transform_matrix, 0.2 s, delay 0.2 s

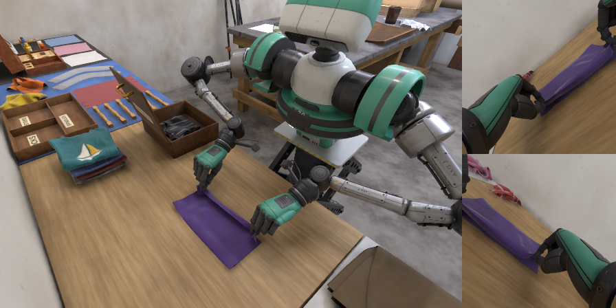R 430 -111 34, 45 7 -89, 88 16 45, 0, tips 15 47 121, 16 55 124, 7 45 63, -10 43 56, -22 42 51. L 421 116 33, 45 -10 -89, -87 17 -46, 0, tips 16 -41 124, 19 -53 125, 6 -46 63, -11 -44 56, -22 -42 51. Base. Camera 749 384 641, -51 -59 -63, -75 66 0
right matrix: -0.174 0.877 0.449 0.430 0.985 0.159 0.072 -0.111 -0.008 0.454 -0.891 0.034; gripper: 0.000; thumb: 0.015 0.047 0.121; index: 0.016 0.055 0.124; middle: 0.007 0.045 0.063; ring: -0.010 0.043 0.056; little: -0.022 0.042 0.051
left matrix: -0.196 -0.870 0.451 0.421 -0.980 0.169 -0.101 0.116 0.012 -0.462 -0.887 0.033; gripper: 0.000; thumb: 0.016 -0.041 0.124; index: 0.019 -0.053 0.125; middle: 0.006 -0.046 0.063; ring: -0.011 -0.044 0.056; little: -0.022 -0.042 0.051
base: 0.000 0.000 0.000

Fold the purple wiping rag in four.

right matrix: -0.174 0.880 0.442 0.457 0.985 0.156 0.077 -0.109 -0.002 0.448 -0.894 0.066; thumb: 0.022 0.080 0.099; index: 0.025 0.018 0.098; ring: -0.010 0.043 0.055; little: -0.021 0.041 0.052
left matrix: -0.196 -0.870 0.452 0.447 -0.981 0.168 -0.101 0.113 0.012 -0.463 -0.886 0.065; thumb: 0.017 -0.061 0.115; index: 0.020 -0.035 0.116; little: -0.021 -0.042 0.051
